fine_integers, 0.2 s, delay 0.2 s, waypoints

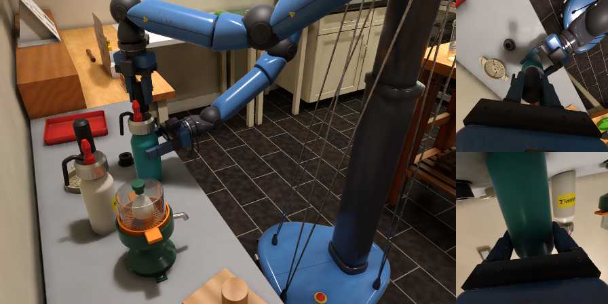R 643 -28 112, 94 31 -9, -32 95 0, 75. L 631 -56 249, 0 0 -100, -84 55 0, 33. Base. Camera 635 835 640, -22 -80 -55, -96 27 -1
64310,-2771,11153,-2640,16491,2459,7523,63134,-5607,24855,14923,-27609,25,3316,0,0,0

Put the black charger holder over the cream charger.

64426,-2721,11143,-2648,16466,2452,6527,63100,-5603,24633,1593,-31379,53,43,-27,55,-1
